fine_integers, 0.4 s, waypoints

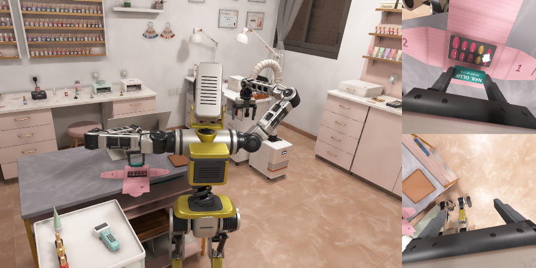R 378 -272 317, 0 0 -100, 0 -100 0, 110. L 308 356 51, 0 0 -100, -7 100 0, 68. Base. Camera -1159 191 898, 91 -13 -41, -11 -99 6
37772,-27172,31676,-31409,-1,-1,11000,30776,35590,5118,-1127,31370,-5,6805,0,0,0

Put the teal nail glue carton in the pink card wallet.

37788,-27180,31665,-31415,-2,0,11000,30837,35683,4626,-1171,31350,-14,6320,0,4,3
